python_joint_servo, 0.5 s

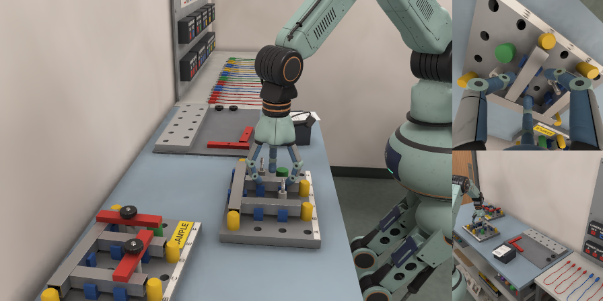R joints -40 37 86 -8 52 -46, 420 362 926, 1 -3 -100, -2 100 -3, 55, tips 0 -31 146, 36 19 147, -30 17 147. Torso joints 276. Base. Camera 425 1221 1370, 11 -91 -41, -99 -12 0
arm.servo_j([-0.705, 0.654, 1.500, -0.144, 0.899, -0.799])
arm.gripper.move(0.055)
arm.move_thumb(0.000, -0.031, 0.146)
arm.move_index(0.036, 0.019, 0.147)
arm.move_middle(-0.030, 0.017, 0.147)
torso.move(0.276)
base.move(0.000, 0.000, 0.000)

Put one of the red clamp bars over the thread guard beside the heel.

arm.servo_j([-0.589, 0.548, 1.533, -0.124, 0.957, -0.934])
arm.gripper.move(0.048)
arm.move_index(0.028, 0.016, 0.147)
arm.move_middle(-0.028, 0.016, 0.147)
